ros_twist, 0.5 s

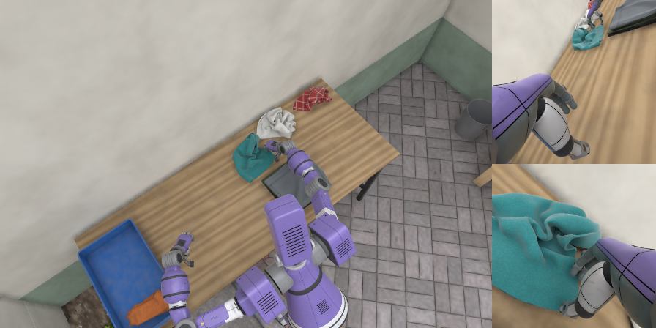R 682 -361 21, 0 0 -100, 99 14 0, 45, tips 15 17 124, 21 77 126, 4 77 126, -13 77 122. L 458 317 193, 0 0 -100, -69 73 -1, 57, tips 15 -11 124, 21 -83 125, 4 -83 125, -12 -83 121. Base. Camera -87 275 1983, 37 -22 -90, -59 -80 -5

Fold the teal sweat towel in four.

right_twist: {linear: {x: 0.000, y: 0.000, z: -0.013}, angular: {x: 0.00, y: 0.00, z: 0.00}}
right_gripper: {position: 0.044}
right_thumb: {thumb_x: 0.000, thumb_y: 0.000, thumb_z: 0.000}
right_index: {index_x: 0.000, index_y: 0.000, index_z: 0.000}
right_middle: {middle_x: 0.000, middle_y: 0.000, middle_z: 0.000}
right_ring: {ring_x: 0.000, ring_y: 0.000, ring_z: 0.000}
left_twist: {linear: {x: 0.000, y: 0.000, z: 0.000}, angular: {x: 0.00, y: 0.00, z: 0.00}}
left_gripper: {position: 0.057}
left_thumb: {thumb_x: 0.000, thumb_y: 0.000, thumb_z: 0.000}
left_index: {index_x: 0.000, index_y: 0.000, index_z: 0.000}
left_middle: {middle_x: 0.000, middle_y: 0.000, middle_z: 0.000}
left_ring: {ring_x: 0.000, ring_y: 0.000, ring_z: 0.000}
cmd_vel: {linear: {x: 0.000, y: 0.000}, angular: {z: 0.000}}
